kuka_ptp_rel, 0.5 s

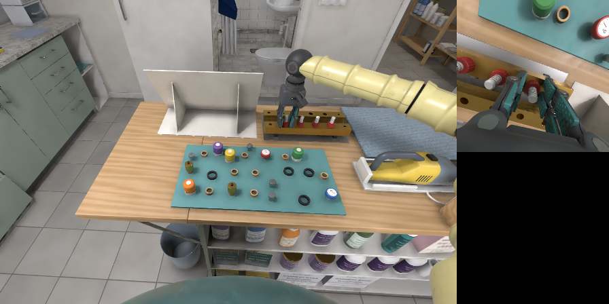R joints 90 46 88 91 -89 -89 46, 824 -260 77, 0 0 -100, 3 100 0, 34. Torso joints 650. Base. Camera 131 -4 620, 70 -3 -72, -4 -100 0

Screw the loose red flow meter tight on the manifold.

PTP_REL {A1 -0.30, A2 -0.14, A3 0.27, A4 -0.07, A5 -0.39, A6 -0.36, A7 -55.54}
SET_torso({t1 1.3})
